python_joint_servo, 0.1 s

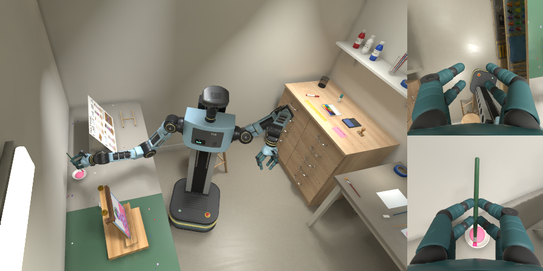R joints 8 28 47 84 -33 -63 136, 307 -808 166, -4 -91 -42, -100 3 4, 1, tips 19 -7 131, 19 10 131, -19 9 130, -19 -8 130. L joints 32 131 4 119 -46 87 -50, 340 335 455, 31 0 -95, 26 -96 8, 36, tips 19 26 131, 19 -26 131, -19 -26 131, -19 26 131. Torso joints 698. Base. Camera 1331 -37 1589, -71 1 -70, -11 99 12
right.servo_j([0.144, 0.496, 0.826, 1.459, -0.577, -1.091, 2.366])
right.gripper.move(0.001)
right.move_thumb(0.019, -0.007, 0.131)
right.move_index(0.019, 0.010, 0.131)
right.move_middle(-0.019, 0.009, 0.130)
right.move_ring(-0.019, -0.008, 0.130)
left.servo_j([0.556, 2.281, 0.065, 2.081, -0.801, 1.512, -0.878])
left.gripper.move(0.036)
left.move_thumb(0.019, 0.026, 0.131)
left.move_index(0.019, -0.026, 0.131)
left.move_middle(-0.019, -0.026, 0.131)
left.move_ring(-0.019, 0.026, 0.131)
torso.move(0.698)
base.move(0.000, 0.000, 0.000)

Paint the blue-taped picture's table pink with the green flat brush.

right.servo_j([0.043, 0.371, 0.745, 1.743, -0.573, -1.170, 2.268])
right.gripper.move(0.000)
right.move_thumb(0.019, 0.019, 0.115)
right.move_index(0.018, -0.028, 0.102)
right.move_middle(-0.020, -0.029, 0.100)
right.move_ring(-0.020, 0.029, 0.100)
left.servo_j([0.560, 2.280, 0.062, 2.084, -0.802, 1.510, -0.877])
left.move_index(0.019, -0.027, 0.131)
left.move_middle(-0.019, -0.026, 0.132)
torso.move(0.699)
